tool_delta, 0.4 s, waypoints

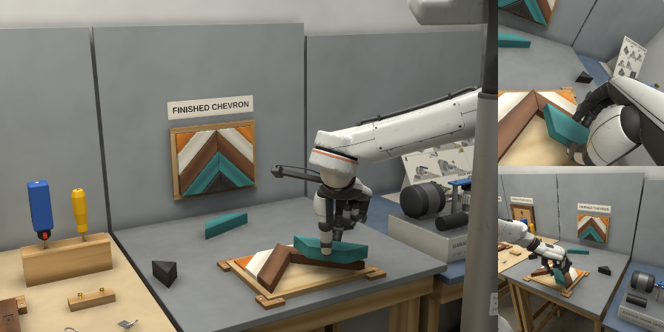R 165 452 1104, -3 99 13, 31 -12 94, 37, tips 21 36 177, 34 95 178, 9 95 178, -14 60 79, -31 60 72. Base. Camera 533, -1 24 97, 100 3 0

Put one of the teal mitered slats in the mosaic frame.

R498500512501499502485t501511498i499494499m500496499r500500500l501500500
